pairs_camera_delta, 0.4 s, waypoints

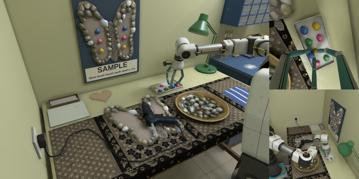R 247 -31 1247, -9 75 65, 37 -59 72, 30, tips 0 -21 199, 17 10 199, -20 12 199. Base. Camera 645, 0 -85 -52

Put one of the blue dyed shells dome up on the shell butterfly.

position x=-3 y=-27 z=-18 rotation rx=-0.1 ry=-0.6 rz=-0.4 grip=-2 thumb thumb_x=+0 thumb_y=+1 thumb_z=+0 index index_x=+0 index_y=+0 index_z=+0 middle middle_x=+1 middle_y=-2 middle_z=-1 | base forward=+0 left=+0 turn_left=+0.0
